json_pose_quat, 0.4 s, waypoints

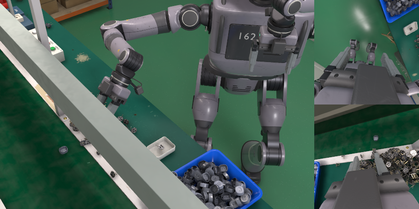R 471 -514 115, 56 -43 -71, -67 -73 -8, 46. L 403 -7 308, 0 0 -100, 0 -100 0, 94. Camera 1312 -235 979, -73 -8 -68, -11 99 0
{"right": {"position": [0.471, -0.514, 0.115], "rotation": [0.102, 0.855, -0.350, 0.370], "gripper": 0.046}, "left": {"position": [0.403, -0.007, 0.308], "rotation": [0.001, 1.000, 0.000, 0.000], "gripper": 0.094}}

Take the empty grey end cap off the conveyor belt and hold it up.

{"right": {"position": [0.494, -0.533, 0.090], "rotation": [0.182, 0.802, -0.464, 0.330]}}
